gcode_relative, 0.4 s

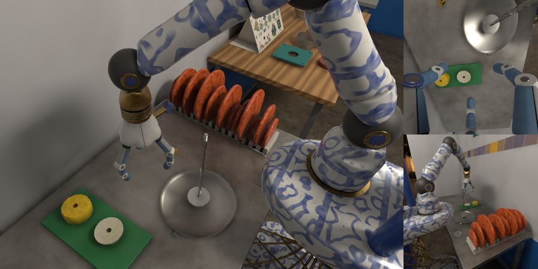R 474 273 260, -1 0 -100, -81 59 1, 93, tips 0 -55 146, 47 27 147, -47 27 147. Base. Camera 173 558 767, 33 -62 -71, -85 -53 7

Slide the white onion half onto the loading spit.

G91 G1 X22.9 Y67.6 Z-80.5 A-0.3 B-0.2 C6.7 S93.6
